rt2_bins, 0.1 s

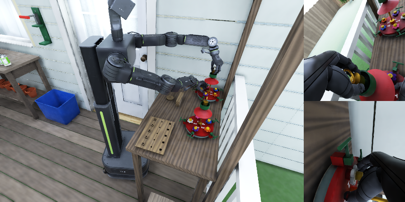R 652 154 49, 70 -12 -70, 23 97 6, 45, tips 9 13 104, 14 70 105, 3 69 105, -10 70 102, -23 71 92. L 691 140 227, 0 0 -100, -45 89 0, 18, tips 13 -23 104, 20 -54 105, 5 -54 105, -9 -36 47, -18 -35 43. Base. Camera 318 -921 774, -6 78 -62, 100 7 0

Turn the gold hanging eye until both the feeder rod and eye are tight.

0 128 128 128 128 128 128 111 128 128 128 128 128 128 128 128 128 128 128 128 128 128 128 128 128 129 128 127 158 193 128 128 128 128 127 128 128 127 127 128 128 128 128 128 128 128 128 128
